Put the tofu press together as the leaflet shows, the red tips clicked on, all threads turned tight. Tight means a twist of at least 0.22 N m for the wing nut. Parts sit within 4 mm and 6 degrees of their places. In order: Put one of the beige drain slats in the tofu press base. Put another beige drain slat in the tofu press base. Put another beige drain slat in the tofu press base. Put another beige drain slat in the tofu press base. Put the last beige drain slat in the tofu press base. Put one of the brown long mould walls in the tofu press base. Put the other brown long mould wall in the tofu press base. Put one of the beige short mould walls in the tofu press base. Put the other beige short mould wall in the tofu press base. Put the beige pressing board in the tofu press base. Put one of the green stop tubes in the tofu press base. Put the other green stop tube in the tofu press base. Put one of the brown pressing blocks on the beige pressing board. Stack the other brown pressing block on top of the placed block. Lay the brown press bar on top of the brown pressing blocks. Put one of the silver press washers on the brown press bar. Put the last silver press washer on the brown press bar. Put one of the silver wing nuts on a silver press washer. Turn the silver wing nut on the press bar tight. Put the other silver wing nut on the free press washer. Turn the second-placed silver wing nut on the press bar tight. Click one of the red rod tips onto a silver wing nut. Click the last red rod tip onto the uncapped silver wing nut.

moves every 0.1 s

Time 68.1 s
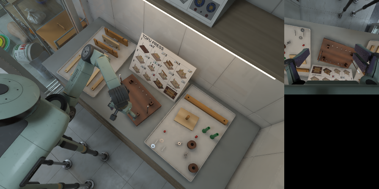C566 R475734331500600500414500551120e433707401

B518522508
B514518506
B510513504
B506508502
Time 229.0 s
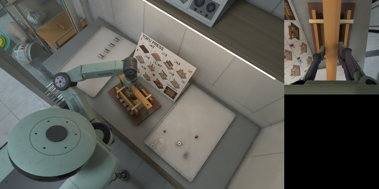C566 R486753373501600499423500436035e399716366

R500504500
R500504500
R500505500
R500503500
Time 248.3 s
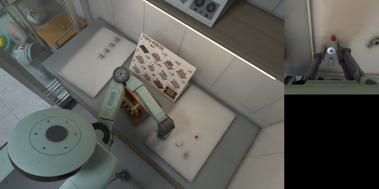C566 R531794310500600500581500442033e473727379

R500500500
R498501497
R496503494
hold
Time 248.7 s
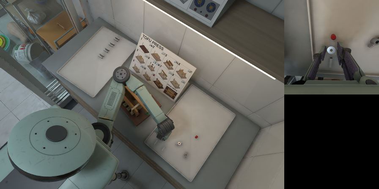C566 R530794310501600500581500442033e473726379

R498502497499501500490
R498502498499501500486
hold
hold
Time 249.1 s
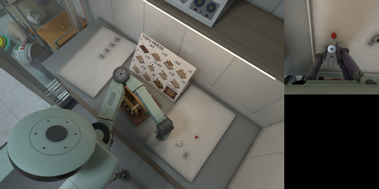C566 R530794309500600500581500441024e473727379

R501502499500499500500
hold
R500502500500500500493
R500502500500500500504
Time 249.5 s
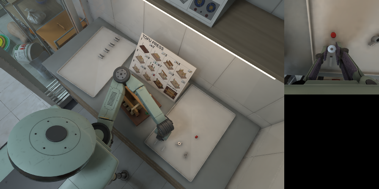C566 R530794309500600500581500441024e473726379

hold
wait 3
R500492501
R500480502
R496465508
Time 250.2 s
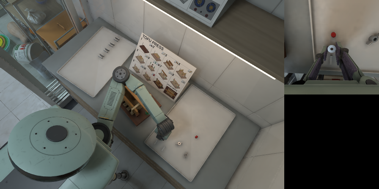C566 R530790309500600500581500441024e472724379

R491457516e476487503
R485454528e463490506
R481456536e457493506
R478456541e453495505
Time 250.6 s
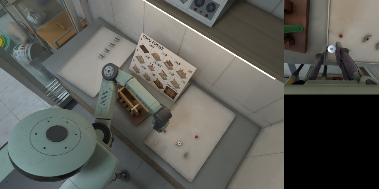C566 R525773318501600500581499441024e457720381

R477457540e457496502
R478457541e457489497
R478459541e456481492
R479471538e462489493
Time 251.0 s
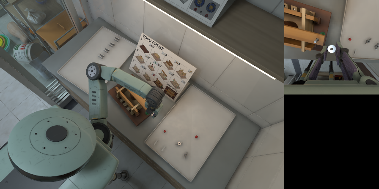C566 R514752337501600500581499441023e437716380

R482484533e467493493
R489502521e475492492
R496513508e486496496
R499512502
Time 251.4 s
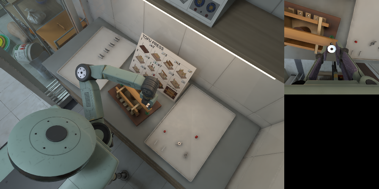C566 R509751347500600500581500441023e427714377

hold
R500500500
hold
hold
hold
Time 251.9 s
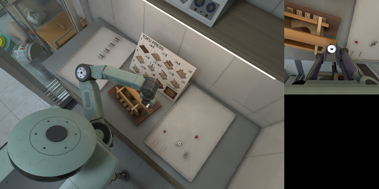C566 R509752347500600500581500441023e427714377

hold
R500501500
R500504501
R500505501
R500505500
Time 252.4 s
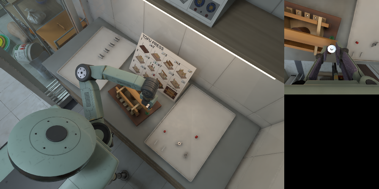C566 R509754347500600500581500441023e427714378

R500505500
R500505500
R500505500
R500506500
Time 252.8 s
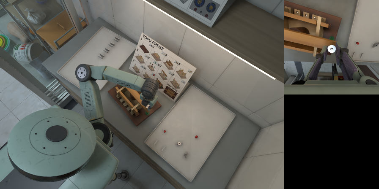C566 R509756347500600500581500441023e426715378

R499506500
R500505500
R500505500
R500505500
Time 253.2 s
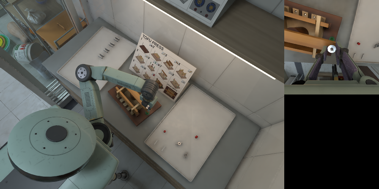C566 R509759347500600500581500441023e426716378

R500505500
R500505500
R500505500
R500505500
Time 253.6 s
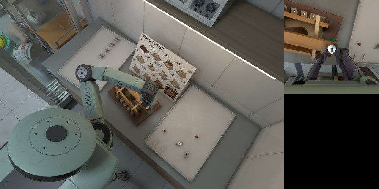C566 R509761347500600500581500441023e426717378

R500504500
R500502500
R500500500
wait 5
R500500500500500500510
R500500500500500500508
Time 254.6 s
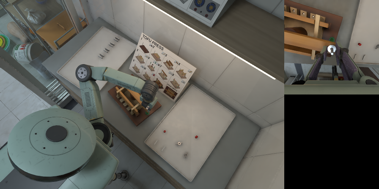C566 R509761347500600500581500441024e426718379

hold
hold
R500499500
R500491500
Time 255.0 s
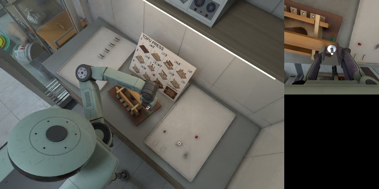C566 R509761347500600500581500441032e426718379

R501480499500500500504
R503468496500501500500
R509465491500504500500
R521487479500509500500
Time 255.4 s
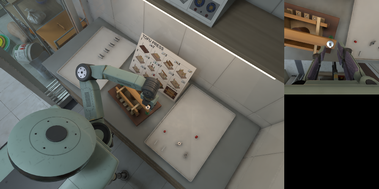C566 R510749345500600500580500439036e429712377

R533511467500513500500
R538526463500515500500
R539529462500516500500e556504502
R538529461500516500500e557508500
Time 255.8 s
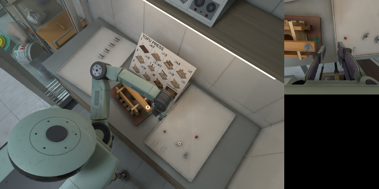C566 R524756332500600500567500426036e451710378

R537529462500516499500
R538530462500516499500
R538530462499516499500
R538529462499516499500
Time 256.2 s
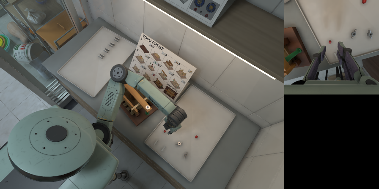C566 R542770314499600500545501411036e475713374

R537529462500516499500
R534527466500514499500
R528525472499511499500
R518522482499507499500
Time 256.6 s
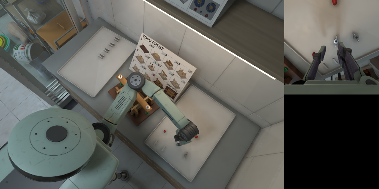C566 R557781299499600500526501403036e496719365

R508519492500504499500
R502511498
R500504500
hold
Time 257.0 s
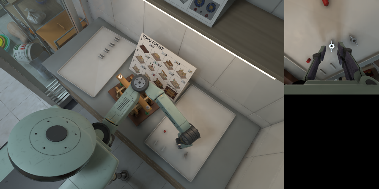C566 R559786297500600501522501402036e498721364

hold
hold
R500508500500499500500e501508502
R501516500500498500500
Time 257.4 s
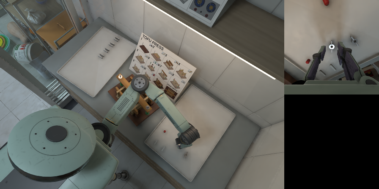C566 R559789297500600500523500403036e498723365

R501519500
R500515500
R500509500
hold
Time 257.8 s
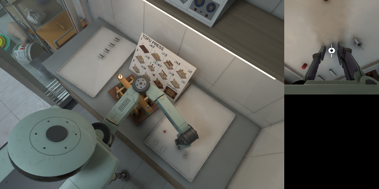C566 R559794297500600500524500403036e499726365

hold
R500500500500500500474
hold
hold
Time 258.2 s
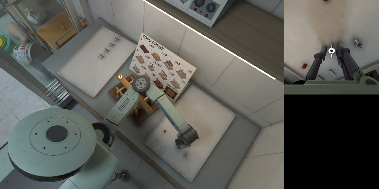C566 R559794297500600500524500403029e499726365

hold
hold
hold
hold
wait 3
